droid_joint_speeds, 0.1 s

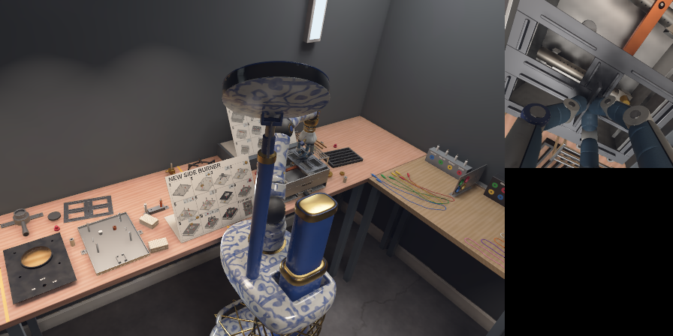R joints 35 44 -36 66 24 78 -69, 388 -455 152, -2 1 -100, 100 2 -2, 1, tips 0 -11 147, 6 4 146, -6 4 146. Torso joints 511. Base. Camera -820 757 1202, 67 -49 -57, -54 -84 8

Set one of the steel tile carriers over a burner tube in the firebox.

[-0.02, 0.20, -0.07, 0.06, 0.13, -0.16, -0.08, 1.00, 0.000, 0.000, 0.000, 0.000, 0.000, 0.000, 0.000, 0.000, 0.000, -0.003, 0.000, 0.000, 0.00]
